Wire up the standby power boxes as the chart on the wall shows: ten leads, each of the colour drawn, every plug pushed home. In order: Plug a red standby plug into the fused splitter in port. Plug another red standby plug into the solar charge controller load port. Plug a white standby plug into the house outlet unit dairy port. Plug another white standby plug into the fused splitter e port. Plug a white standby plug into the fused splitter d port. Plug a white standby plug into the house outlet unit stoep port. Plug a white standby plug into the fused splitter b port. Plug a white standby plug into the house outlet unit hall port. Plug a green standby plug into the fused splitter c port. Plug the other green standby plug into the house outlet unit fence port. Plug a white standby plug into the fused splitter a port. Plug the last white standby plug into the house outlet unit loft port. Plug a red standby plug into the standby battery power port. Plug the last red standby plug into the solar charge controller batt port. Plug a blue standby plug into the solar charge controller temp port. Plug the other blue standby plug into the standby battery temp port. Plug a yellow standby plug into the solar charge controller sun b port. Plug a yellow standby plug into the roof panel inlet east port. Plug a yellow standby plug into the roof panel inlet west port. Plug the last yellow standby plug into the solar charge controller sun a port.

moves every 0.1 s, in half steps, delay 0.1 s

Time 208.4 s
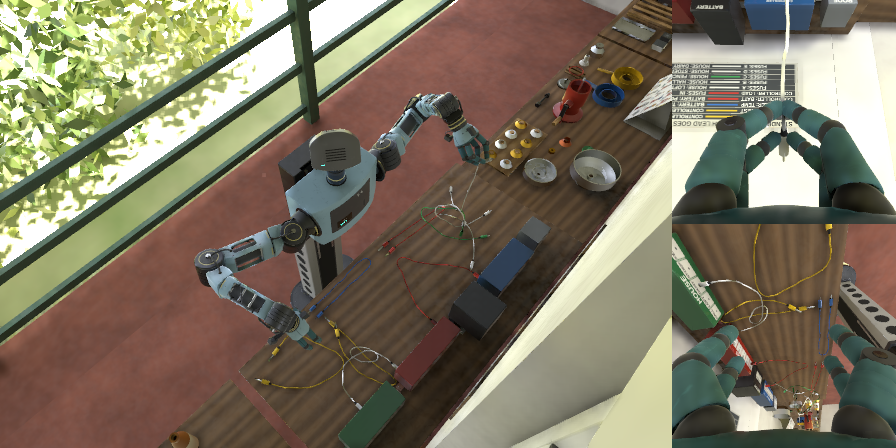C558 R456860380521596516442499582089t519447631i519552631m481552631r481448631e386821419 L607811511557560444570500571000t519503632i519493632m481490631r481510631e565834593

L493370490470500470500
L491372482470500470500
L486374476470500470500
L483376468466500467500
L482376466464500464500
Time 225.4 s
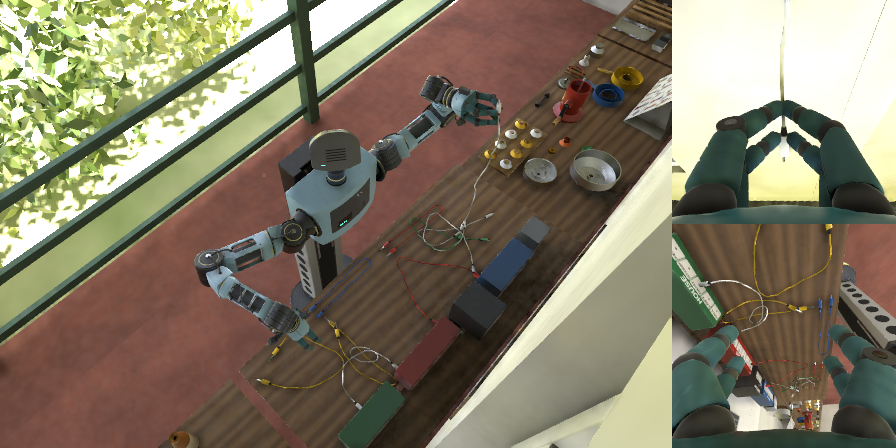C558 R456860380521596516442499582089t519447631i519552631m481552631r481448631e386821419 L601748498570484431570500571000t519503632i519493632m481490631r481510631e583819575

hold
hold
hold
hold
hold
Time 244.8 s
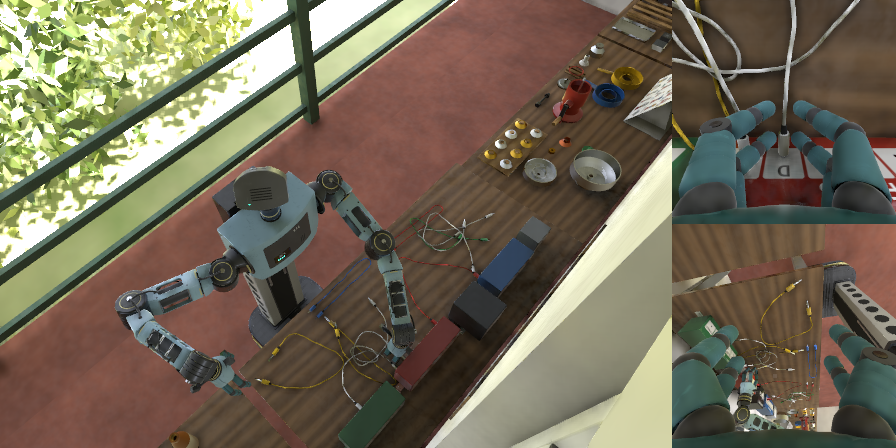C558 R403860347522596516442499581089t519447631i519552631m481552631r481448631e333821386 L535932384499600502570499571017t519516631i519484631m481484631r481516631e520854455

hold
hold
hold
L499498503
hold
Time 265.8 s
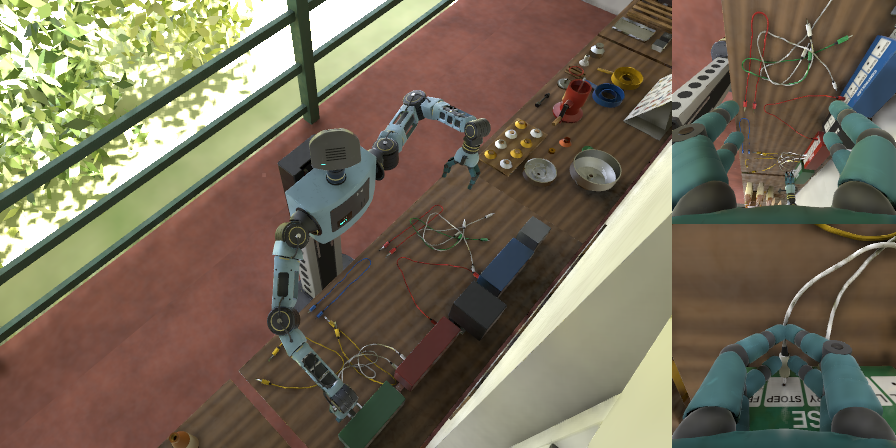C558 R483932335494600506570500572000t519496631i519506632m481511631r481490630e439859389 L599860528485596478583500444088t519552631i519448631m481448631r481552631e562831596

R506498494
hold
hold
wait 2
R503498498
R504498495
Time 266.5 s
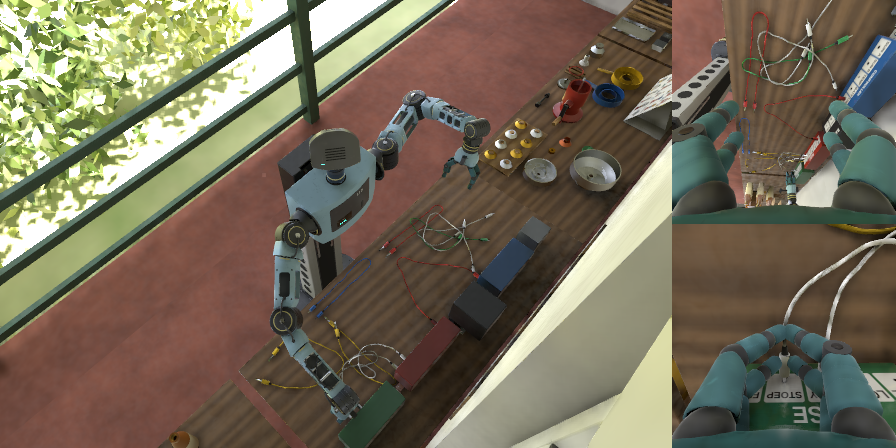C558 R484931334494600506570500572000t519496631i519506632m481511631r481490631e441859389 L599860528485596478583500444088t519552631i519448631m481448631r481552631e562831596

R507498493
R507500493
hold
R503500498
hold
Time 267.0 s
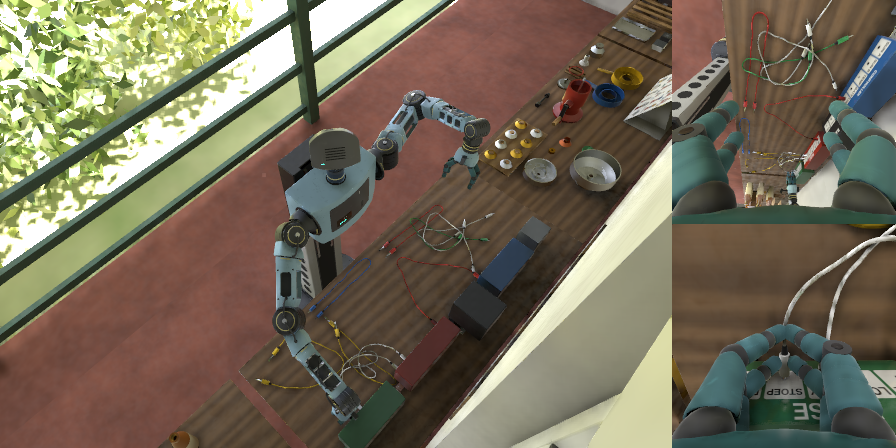C558 R485932333494600506570500572000t519496631i519506632m481511631r481490631e444859389 L599860528485596478583500444088t519552631i519448631m481448631r481552631e562831596

hold
Rt500516491i500474484m500477488r500523488
Rt500505496i500487492m500487494r500512494
R500498500t500493499i500503498m500500499r500499499
R500500500497500499500t500488500i500509499m500505500r500494500
R497504502493500493500t500489501i500511500m500505501
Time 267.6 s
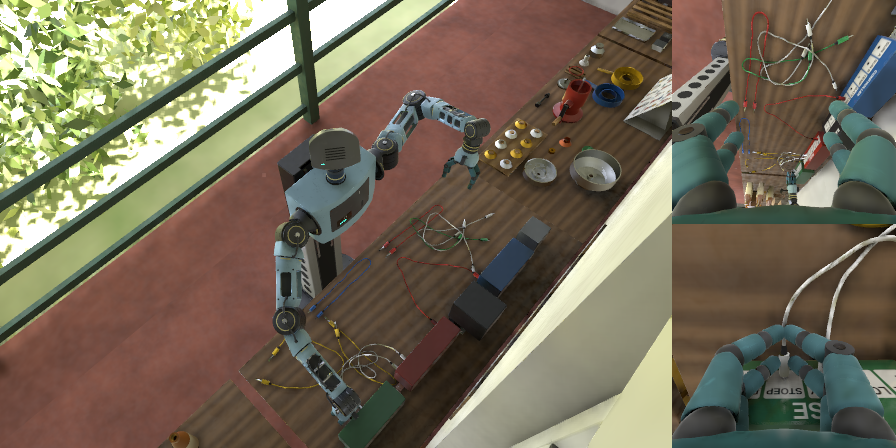C558 R485931333494600506570500572000t519494630i519507631m481512631r481489631e444859389 L599860528485596478583500444088t519552631i519448631m481448631r481552631e562831596

R493508504487500487500t500494501i500508501m500505501r500495501
R493506507i500503500m500502500r500498500
hold
R498500504497500495500
hold
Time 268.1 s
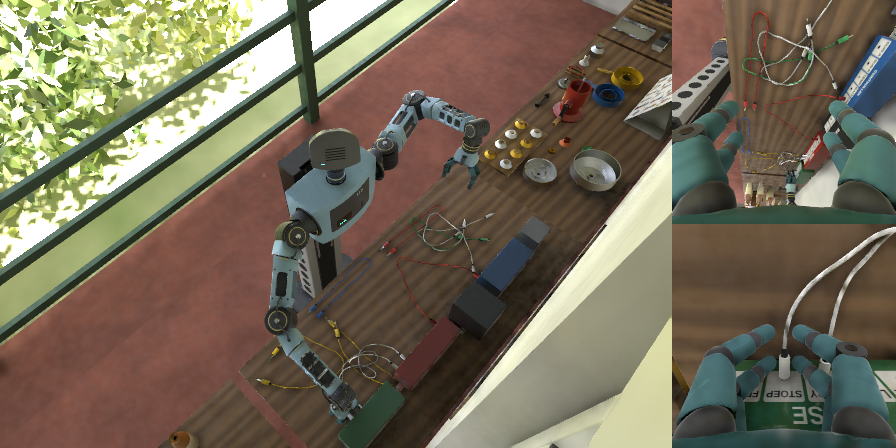C558 R485933333499600500570500572016t519484631i519516631m481516631r481483631e437859390 L599860528485596478583500444088t519552631i519448631m481448631r481552631e562831597

R500500500
R498500501500500500500
hold
Rt500506499i500496500m500496500r500504500
hold
Rt500505500i500496500m500496500
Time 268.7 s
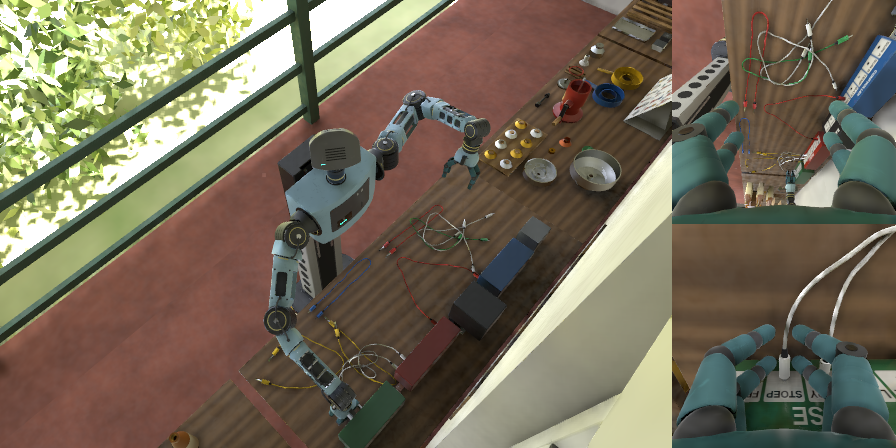C558 R485933333500600499570500572014t519485631i519515631m481516631r481484631e436859390 L599860528485596478583500444088t519552631i519448631m481448631r481552631e562831597

Rt500504500i500496500m500496500r500504500
Rt500504500i500496500m500501500r500504500
Rt500505500i500496500m500501500r500499500
Rt500504500i500495500
Rt500505500i500495500
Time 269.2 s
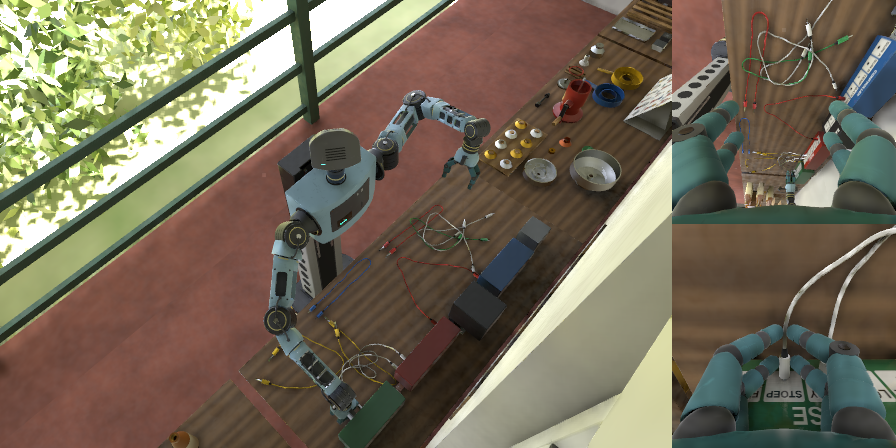C558 R485933333500600499570500572002t519493631i519510631m481514631r481487631e436859390 L599860528485596478583500444088t519552631i519448631m481448631r481552631e562831597

Rt500506499i500493499
Rt500503498i500496498m500498499r500502499
Rt500512494i500482491m500485494r500515494
Rt500520488i500471482m500473486r500527486
Rt500525484i500464475m500467480r500532480
Ri500464476
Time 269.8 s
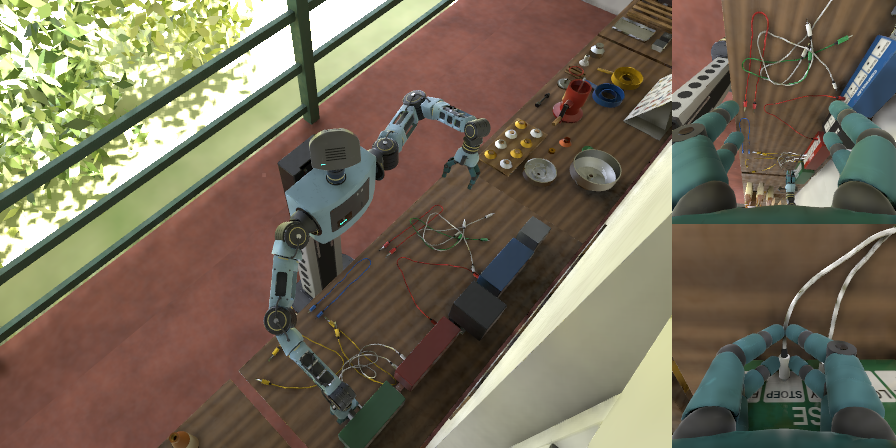C558 R485933333500600499570500572000t519493632i519509632m481511630r481489630e436859390 L599860528485596478583500444088t519552631i519448631m481448631r481552631e562831597

Rt500525485
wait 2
R503498498
R507498493
R511498491
R513498487
R515498487
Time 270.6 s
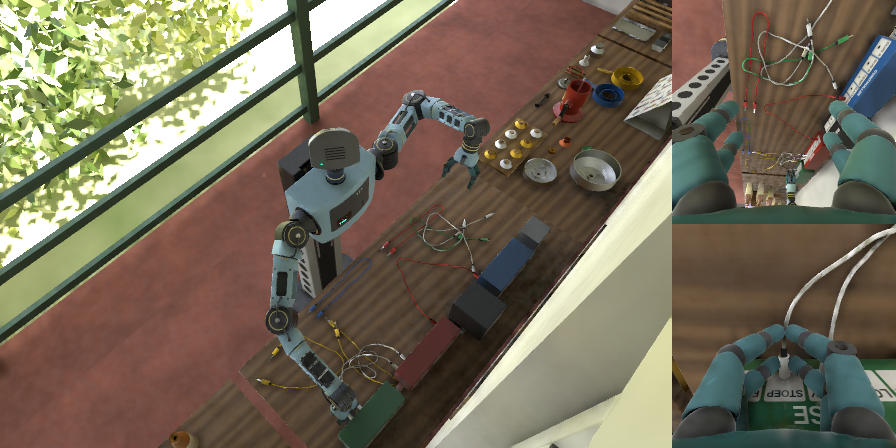C558 R485933333500600500570500572000t519493632i519509632m481511630r481489630e437860390 L599860528485596478583500444088t519552631i519448631m481448631r481552631e562831596

R514500486
hold
R509500492
hold
hold
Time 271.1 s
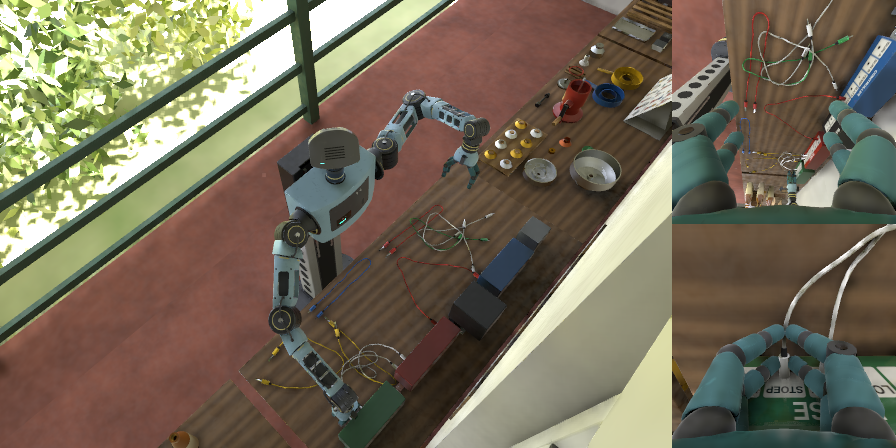C558 R486933332500600500570500572000t519493632i519509632m481511630r481489630e440860389 L598860528485596478583500444088t519552631i519448631m481448631r481552631e562831596

hold
R503500498t500520489i500470481m500474485r500526485 L508524494500492500500t500489500i500513500m500512500r500489500
R498500501t500495499i500496497m500498498r500502499 L514548493502480499500
R499498503t500470502i500530502m500529503r500470503 L519568489504454499500t500489500i500512500m500512500r500489500
R501496502t500458500i500543500m500540501r500459501 L520578491508428497500t500489500i500512500m500512500r500489500
R496486505t500463499i500543498m500538499r500461499 L517576493509406496500t500488500i500512500m500512500r500489500
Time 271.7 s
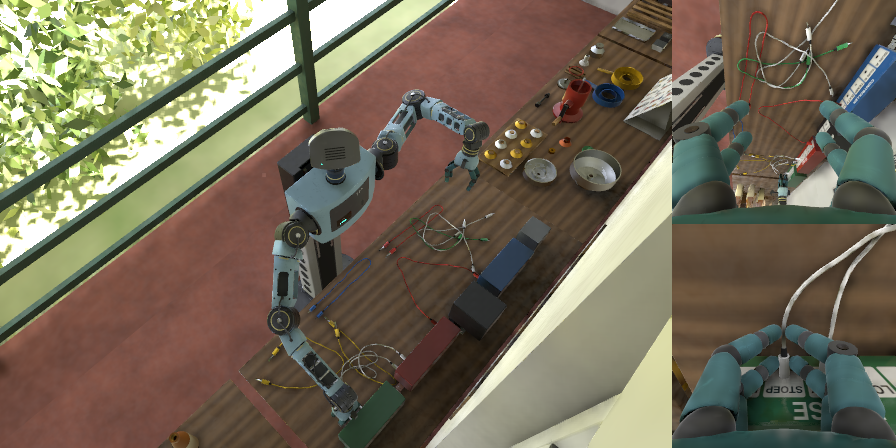C558 R486933332500600499570501572003t519490631i519509631m481513630r481488630e439860389 L600864527487596477587500450068t519543631i519458631m481457631r481544631e561831597

R489470509i500523497m500523498r500479498 L514570496509392496500t500488500i500512500m500512500r500489500
R479450526m500523497r500492499e448472499 L512564497509386499500t500488500i500512500m500512500r500488500e495496503
R464430546502496499500i500506499m500522497 L514562496510384501500i500511500m500512500r500488500e509498496
R448414569499484498500i500503500m500520496 L517562496508384502500t500494500i500505500m500505500r500494500
R433400586497466495500i500501500m500502500 L514562493509382503500t500496500i500504500m500505500r500494500
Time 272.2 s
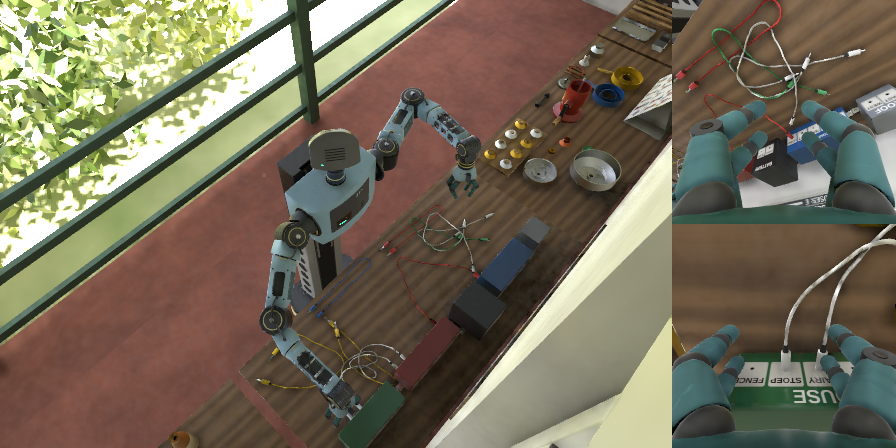C558 R483926334500600499570501572088t519448631i519552631m481553631r481448631e431856389 L604880525504598482597501524031t519523631i519477631m481476631r481526632e558830598

R432386596496438491500i500499500m500495501 L513560491508382504500t500496499i500505499m500505499r500495499
R437374600496414486500r500501500 L513560491507382507500t500492497i500512496m500512496r500488496
R446368599499398484500m500496501 L516562494506382508500t499500500i500501500m500501500r500498500
R449364597499392481500 L517564493504382509500t500502501i500497501
R451362596502388482500 L518564495504382509500
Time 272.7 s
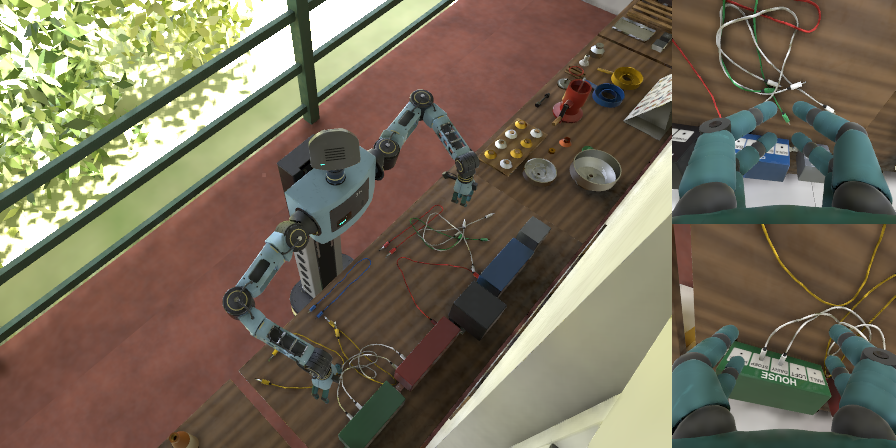C558 R472906350507600495541501591089t519448631i519552631m481554631r481448631e405835397 L607892524509599493555501583014t519516630i519485629m481485629r481516630e566829594

R450362594504388481500m500499500e436402584 L517562493501382509500
R450364594507392481500 L516560494498382508500
R450366591509402482500 L516560494498382508500
R454380582510426486500 L516560494496382508500
R462400569509450492500 L517564496494382509500
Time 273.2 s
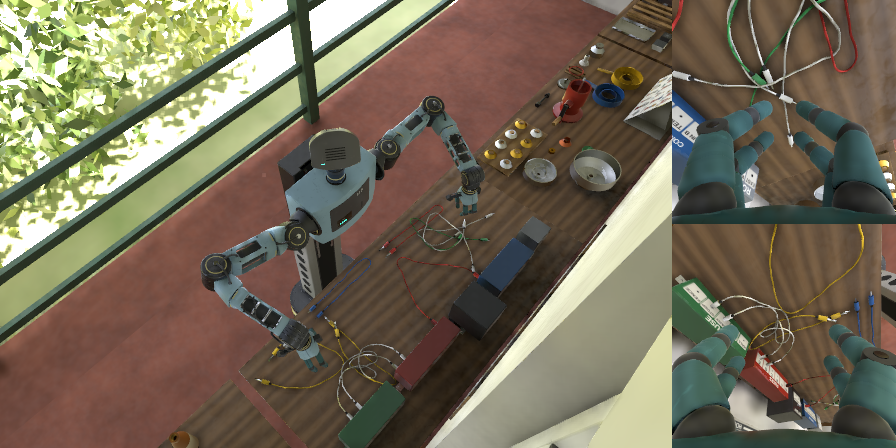C558 R462876370520598508461501592088t519448631i519552631m481552631r481448631e391815414 L612906522503600501468500595022t519519631i519481631m481481631r481519631e575831587

R472424552 L518568495493382507500
R480446538 L522574493492386506500
R487468523 L523582492492406503500
L523584492493428500500
L520572494494456499500
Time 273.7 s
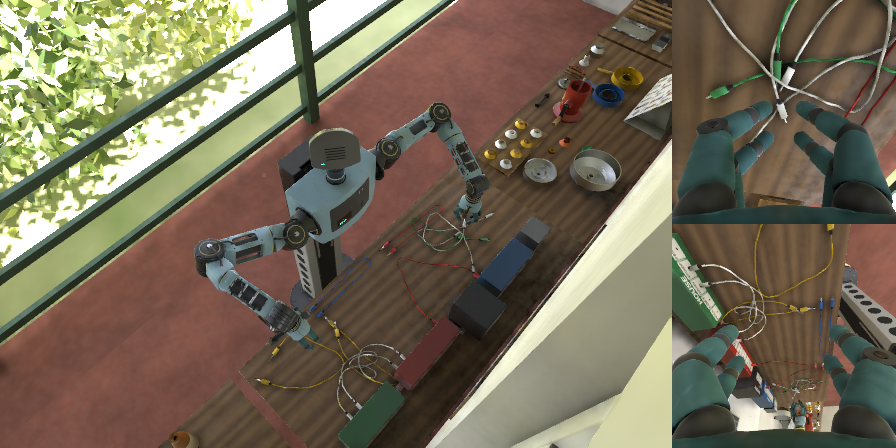C558 R457860381521597515442500581088t519448631i519552631m481552631r481448631e387812422 L616921521498600497410499543022t519519631i519481631m481481631r481519631e580835581

L516556494
L509532496
hold
hold
hold
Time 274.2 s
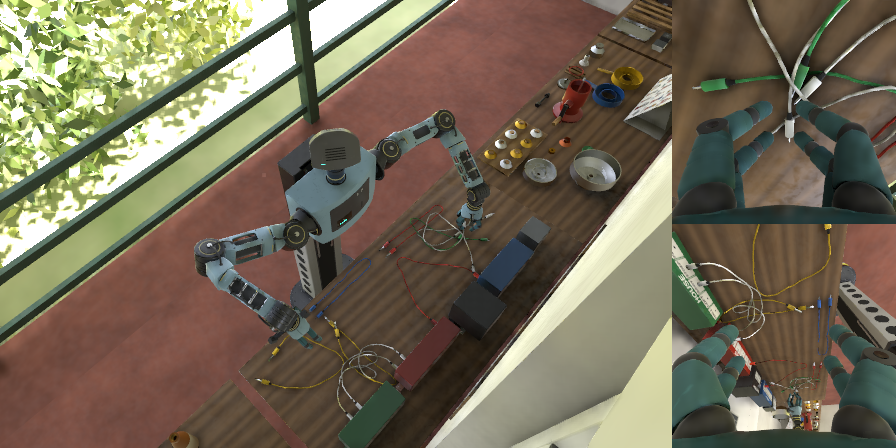C558 R456860381521596516442499581088t519448631i519552631m481552631r481448631e387812422 L619932519499600495403500524022t519519631i519481631m481481631r481519631e583838577

hold
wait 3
L499500503
hold
hold
hold
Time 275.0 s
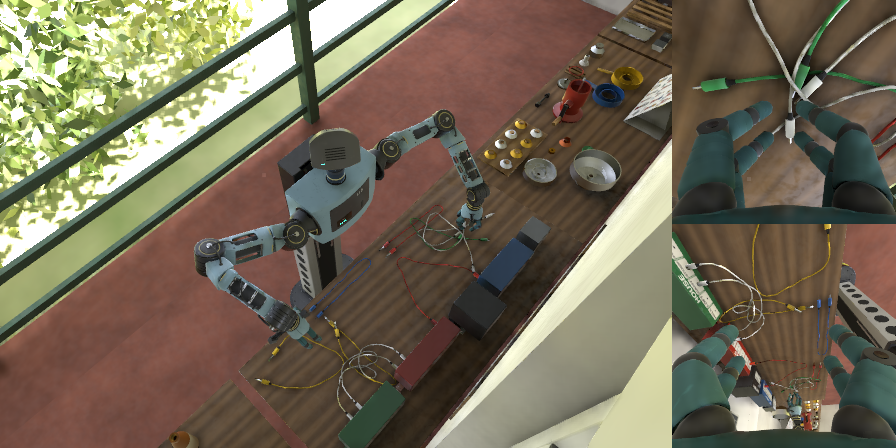C558 R456860381521596516442499581088t519448631i519552631m481552631r481448631e387812422 L619932520499600495403500525022t519519631i519481631m481481631r481519631e583838577

hold
L497502514494500502500t500498499i500503499m500503499r500496499
L496506527488498503500t500493498i500510497m500510497r500490497
L495512539478498507500t500497499i500503499m500503499r500496499
L495518542471496507500t500494498i500509497m500509497r500490497
L498524533473496506500t500502502i500497502m500496502r500504502
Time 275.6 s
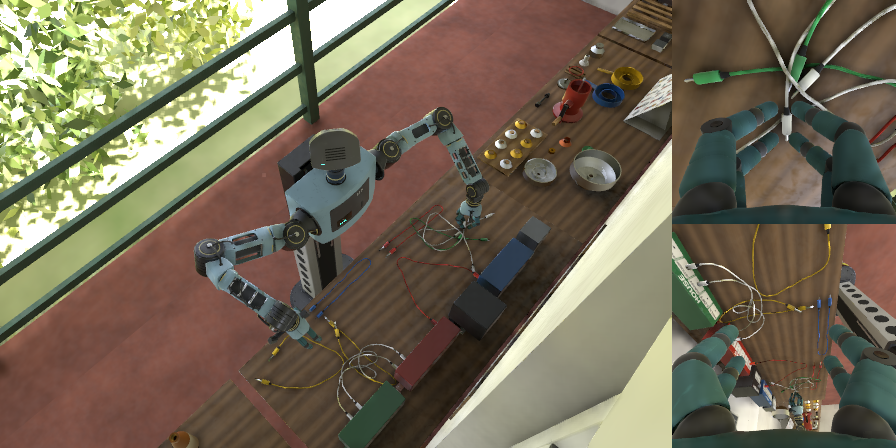C558 R456860381521596516442499581088t519448631i519552631m481552631r481448631e387812422 L618933523496599487403499524012t519515630i519486629m481487629r481513630e581837580

L500528522481496503500t500503502i500496502r500505502
L499526510
L499520503
L498512494
L496504486r500501500
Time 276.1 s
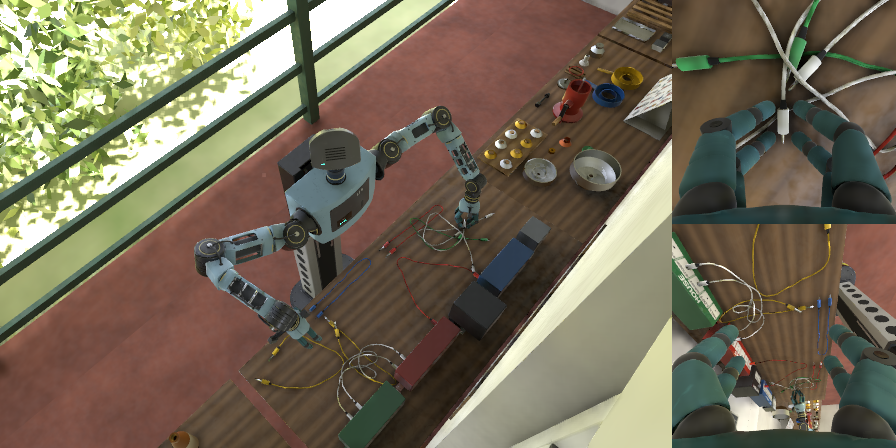C558 R456860381521596516442499581088t519448631i519552631m481552631r481448631e387812422 L618938526494597477403500522017t519517631i519483631m481483631r481516631e580836581

L494500480
L493500478
hold
hold
hold
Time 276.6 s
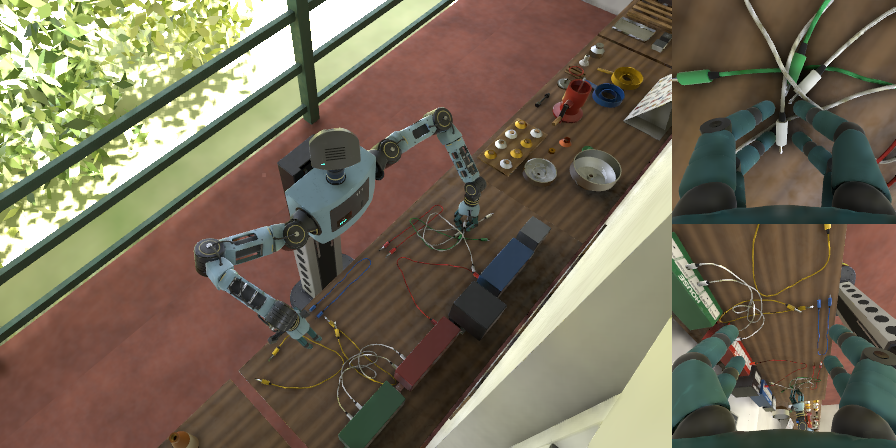C558 R456860381521596516442499581088t519448631i519552631m481552631r481448631e387812422 L618939523494597477402500522017t519517631i519483631m481483631r481517631e581837580

hold
hold
L502500499t500494500i500505500m500505500r500495500
hold
L502502499t500494500i500505500m500505500r500495500
Lt500494500i500505500m500505500r500495500
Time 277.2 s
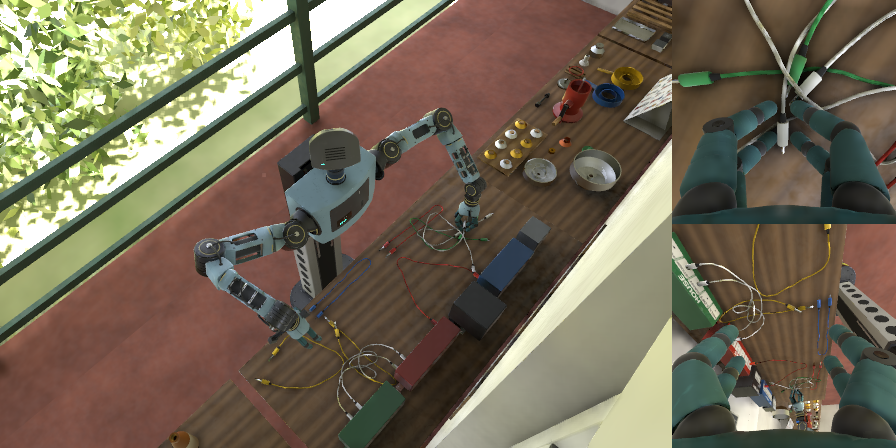C558 R456860381521596516442499581088t519448631i519552631m481552631r481448631e387812422 L618939522495597477402500522010t519513632i519486631m481486631r481514631e581838580

Lt500494500i500505500m500501500r500499500
Lt500494499i500505500
Lt500494499i500505500
Lt500494500i500505500
Li500506500
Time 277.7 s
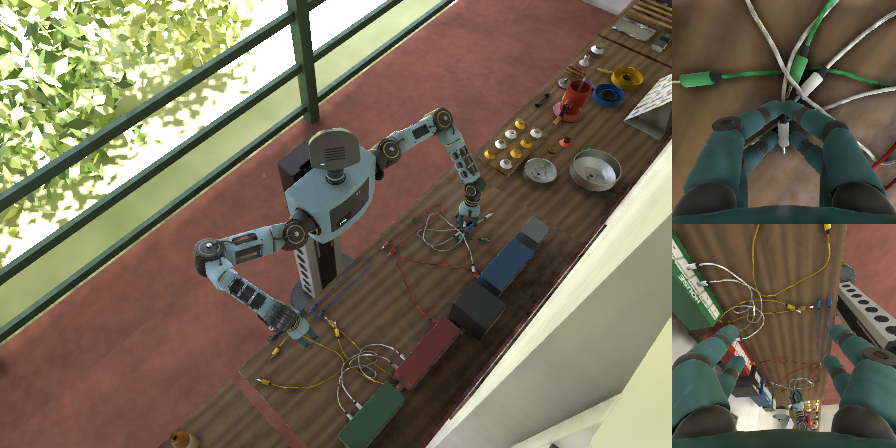C558 R456860381521596516442499581088t519448631i519552631m481552631r481448631e387812422 L618939522495597477402500522000t519505631i519492632m481487632r481513632e581838580

Li500508499
Lt500494497i500508497m500505498r500495498
Lt500489494i500515492m500513495r500487495
Lt500484491i500521487m500520491r500480491
Lt500483491i500523487m500521490r500479490
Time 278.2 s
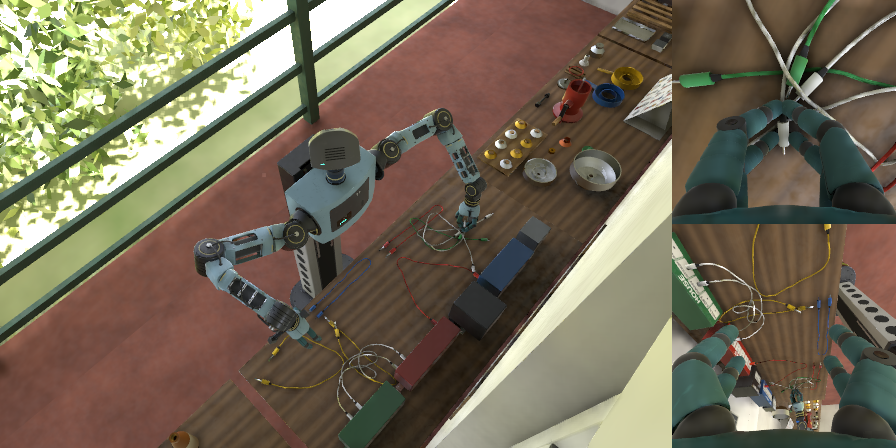C558 R456860381521596516442499581088t519448631i519552631m481552631r481448631e387812422 L618939522495597477402500522000t519504633i519492633m481488631r481512631e581838580

hold
hold
hold
hold
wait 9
L501492504
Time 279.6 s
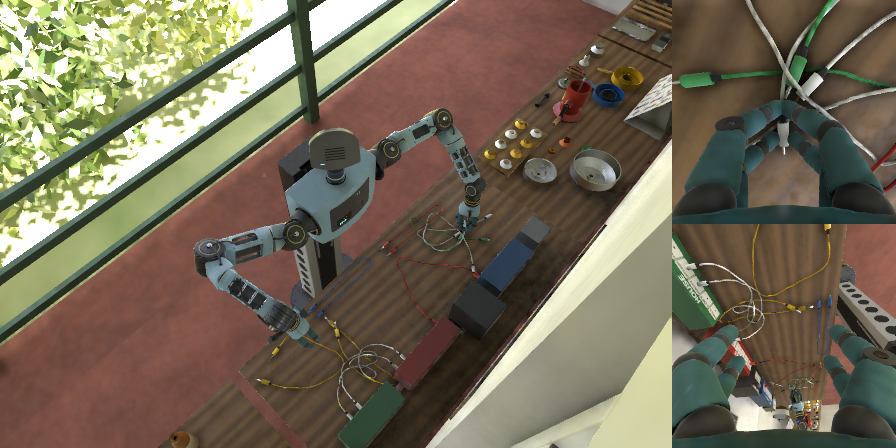C558 R456860381521596516442499581088t519448631i519552631m481552631r481448631e387812422 L618939522495597477402500522000t519503632i519492632m481489631r481511631e581838580

L502486511
L503478522504500499500t500486493i500520489m500517492r500483492
L503478534511500498500t500490495i500515493m500512495r500489495
L503486541519500497500t500491496i500513494m500510496r500491496
L503496541525500495500i500514494m500511496r500489496
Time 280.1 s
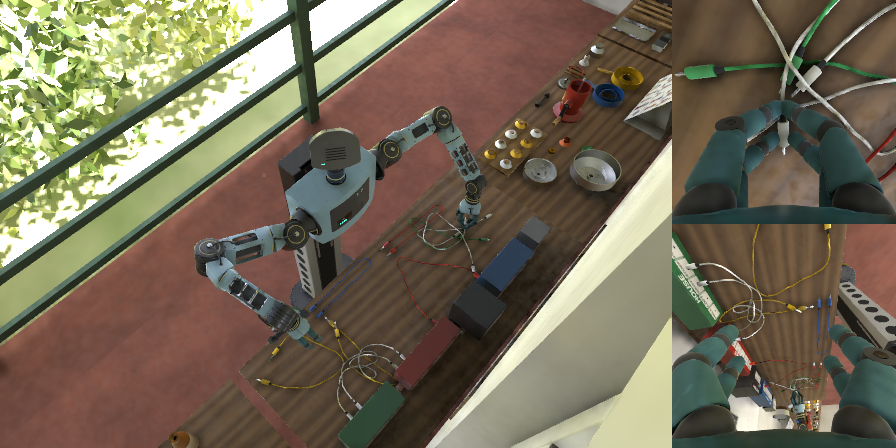C558 R456860381521596516442499581088t519448631i519552631m481552631r481448631e387812422 L619936525495598479403500522000t519503632i519492632m481488631r481511631e580836581

L505510533525500495500t500489495i500516493m500513495r500487495
L503518522520500494500t500488494i500518491m500515494r500485494
L502522513514500496500t500487493i500520490m500517493r500483493
L500518507t499486492i500522488m500518491r500481491
Lt499485492i500524487m500520490r500480490
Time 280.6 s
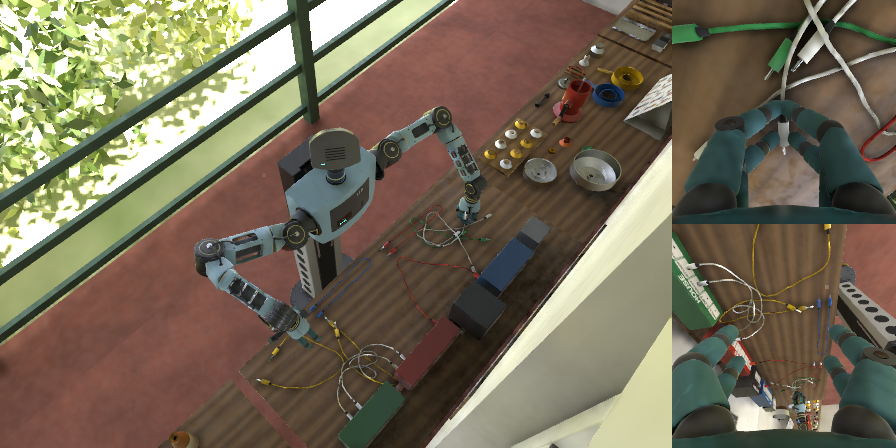C558 R456860381521596516442499581088t519448631i519552631m481552631r481448631e387812422 L620938531498600493402500522000t519503632i519492633m481489631r481511631e580837581

Lt500489494i500518491m500515493r500485493
L498502501t500492496i500513494m500509496r500490496
hold
Lm500510496
hold
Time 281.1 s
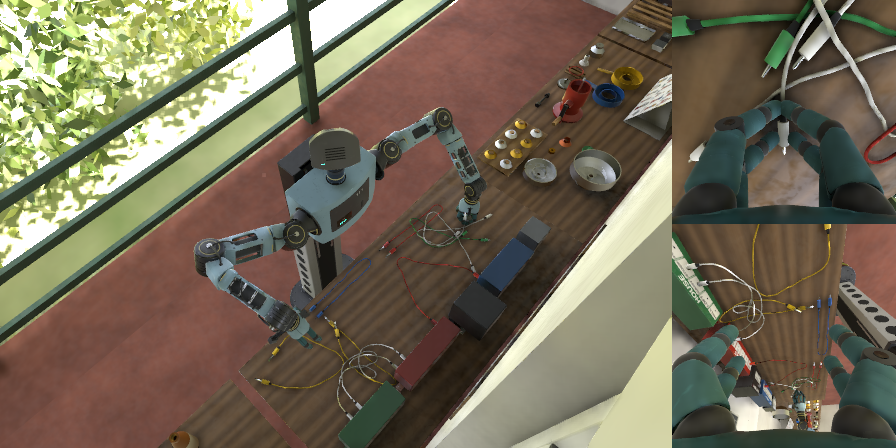C558 R456860381521596516442499581088t519448631i519552631m481552631r481448631e387812422 L620939532499600495402500522000t519503632i519492633m481488631r481511631e581837580

Lt500494497i500511495m500509497r500492497
Lt500503499i500502497m500502498r500498498
Lt500513499i500493498m500495499r500505499
Lt500516500i500489499m500493500r500507500
Lt500513500m500493500r500508500
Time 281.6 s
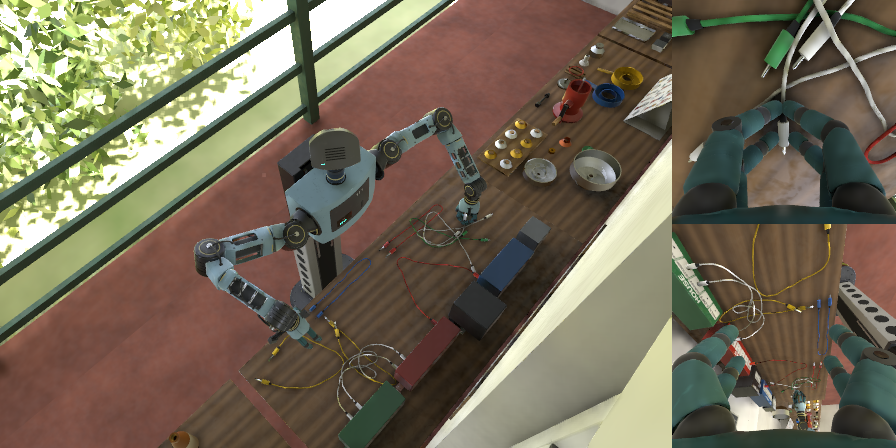C558 R456860381521596516442499581088t519448631i519552631m481552631r481448631e387812422 L620940532499600495402500522000t519507631i519491631m481487631r481513631e581837580

Lt500506500r500505500
Lm500498500r500502500
hold
hold
L498498501
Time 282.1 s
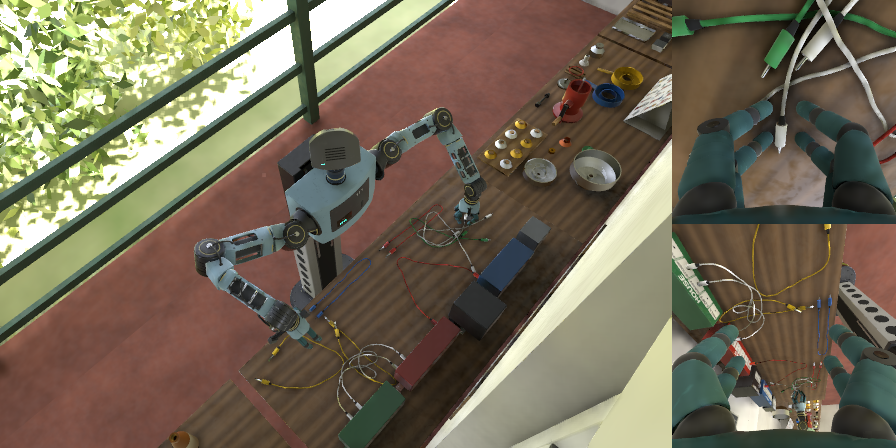C558 R456860381521596516442499581088t519448631i519552631m481552631r481448631e387812422 L620940532499600495402500522022t519520631i519481631m481480631r481520631e581837580

L497496499
L497492495
L496486491
L494482484
L496480483
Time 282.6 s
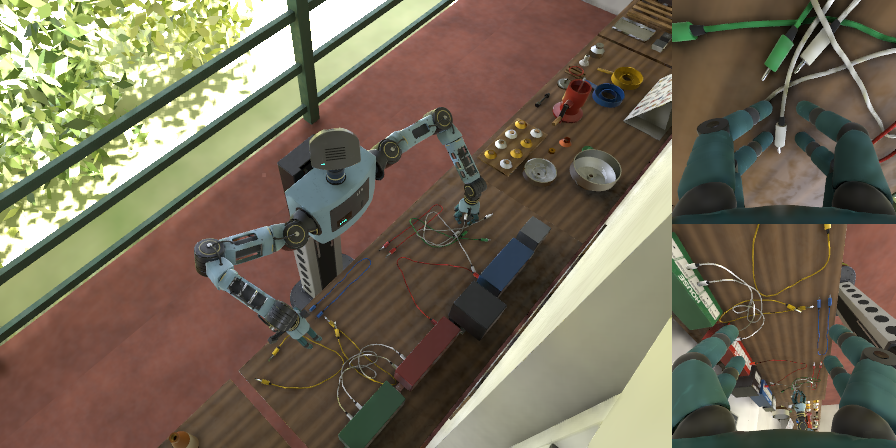C558 R456860381521596516442499581088t519448631i519552631m481552631r481448631e387812422 L619938531499600495402500522023t519520631i519481631m481480631r481520631e581837580

L494482484
L495486489
L496492493
hold
hold
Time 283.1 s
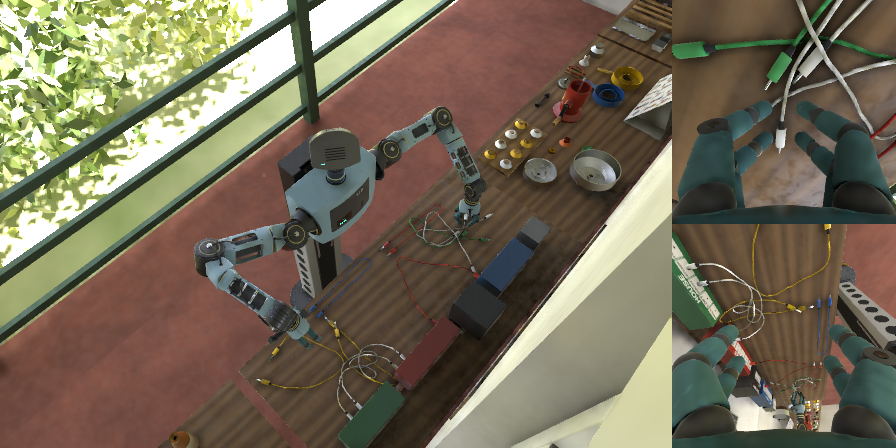C558 R456860381521596516442499581088t519448631i519552631m481552631r481448631e387812422 L619936528499600495402500522023t519520631i519481631m481480631r481520631e581837580

hold
L502508503500504500500
L506516506500508500500
L507522507500510500500
L506522506500510500500
L506518506
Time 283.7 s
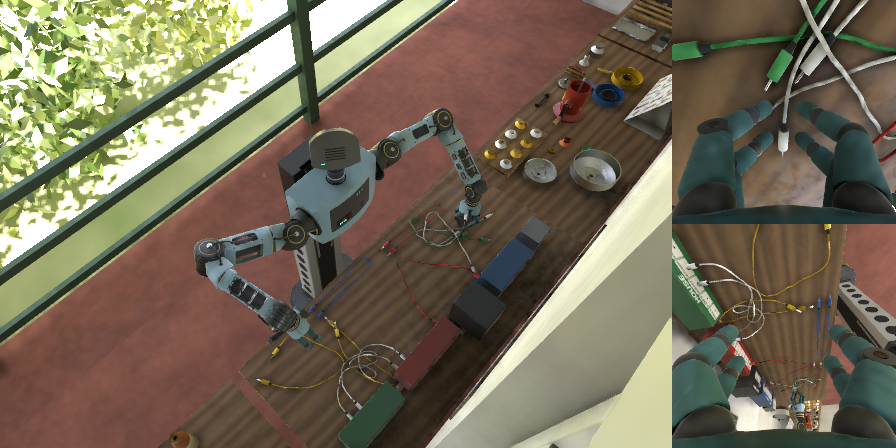C558 R456860381521596516442499581088t519448631i519552631m481552631r481448631e387812422 L620938529498600495403500526023t519520631i519481631m481480631r481520631e582838579

L505512504
L502506503
hold
hold
hold
Lt500495500i500505500m500504500r500495500
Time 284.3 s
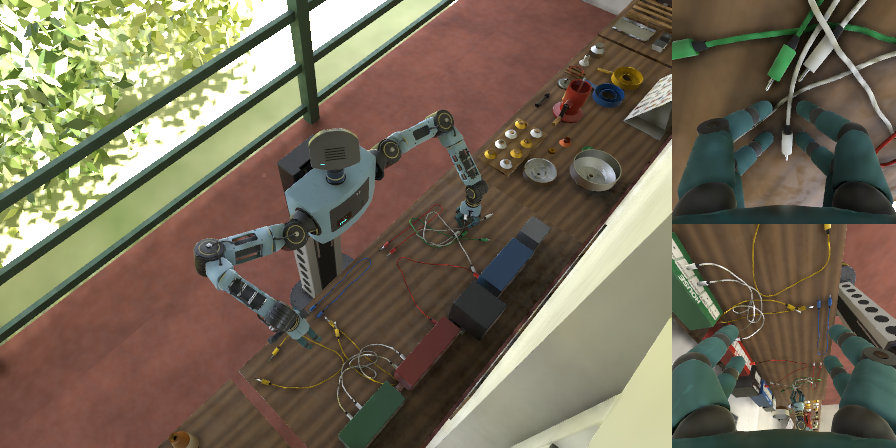C558 R456860381521596516442499581088t519448631i519552631m481552631r481448631e387812422 L620940529498600495404500528023t519520631i519481631m481480631r481520631e582839578

hold
Lt500495500i500505500m500504500
Lt500495500i500505500m500504500r500495500
Lt500495500i500505500m500504500
Lt500495500i500505500m500504500r500495500
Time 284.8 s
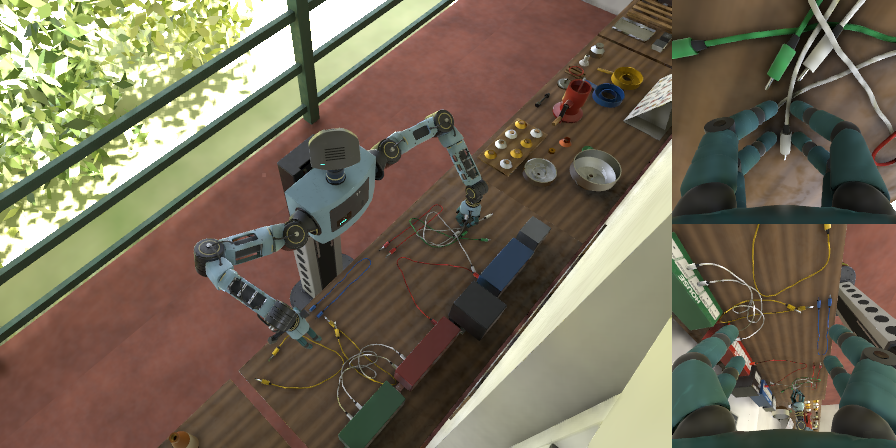C558 R456860381521596516442499581088t519448631i519552631m481552631r481448631e387812422 L620940529498600495404500528009t519512631i519487631m481485631r481515631e582839578

Lt500495500i500505500m500504500r500495500
Lt500495500i500505500m500504500r500495500
Lt500494500i500505500m500499500r500499500
Lt500494500i500506500m500499500
Lt500493499i500507499
